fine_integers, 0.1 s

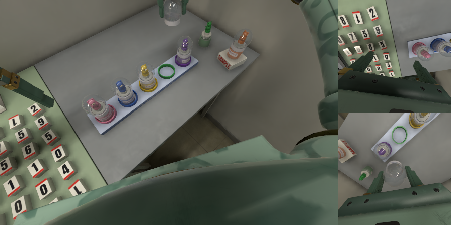R 603 -150 976, 1 1 -100, 4 100 1, 58. L 388 255 963, 1 -1 -100, 1 -100 1, 110. Base. Camera 194 -17 1194, 38 -12 -92, -29 -96 0
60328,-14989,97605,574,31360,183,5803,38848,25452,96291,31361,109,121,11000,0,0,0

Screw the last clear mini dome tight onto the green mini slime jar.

61193,-20692,97789,-4175,31138,47,4809,38863,25416,96294,31373,108,120,11000,1,10,-3
